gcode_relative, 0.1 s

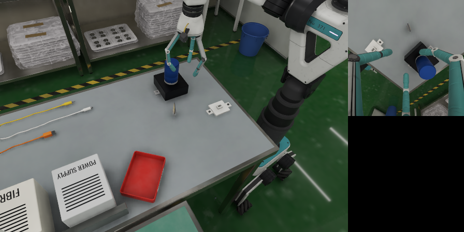R 457 -230 187, 0 0 -100, 12 -99 0, 74, tips 0 -44 199, 37 22 199, -37 22 199. Base. Camera 900 269 729, -40 -49 -78, -81 58 5

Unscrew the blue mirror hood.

G91 G1 X-0.9 Y-20.0 Z-2.1 A0.3 B0.0 C-6.2 S74.1
